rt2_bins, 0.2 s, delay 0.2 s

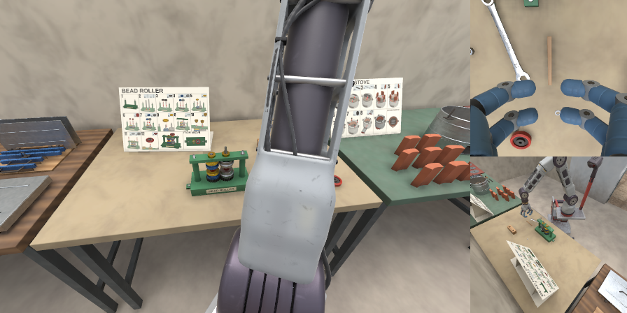R 460 -470 104, 0 0 -100, 68 -73 0, 26, tips 19 -21 131, 18 21 131, -18 21 131, -18 -21 131. Head -56 37. Camera 283 118 530, 45 -66 -60, -82 -57 0

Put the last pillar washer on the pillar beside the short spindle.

0 108 102 111 128 128 128 202 128 128 128 128 128 128 128 128 128 128 128 128 128 128
